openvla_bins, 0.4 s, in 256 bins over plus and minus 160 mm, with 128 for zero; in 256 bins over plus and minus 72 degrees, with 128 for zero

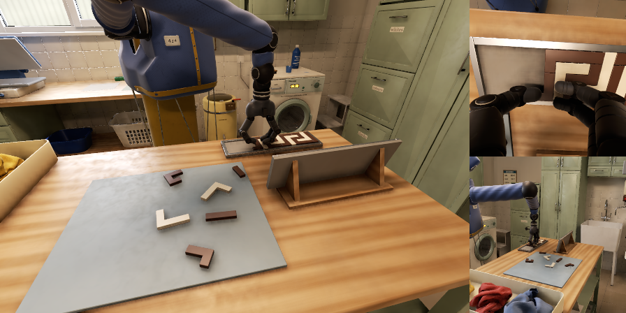R 95 -56 856, 1 86 51, 98 -11 18, 19, tips 0 -22 158, 15 20 160, -15 20 160. Camera 430, -1 -86 -52

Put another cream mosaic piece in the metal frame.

95 138 77 128 146 138 33 128 128 128 128 128 128 128 128 128
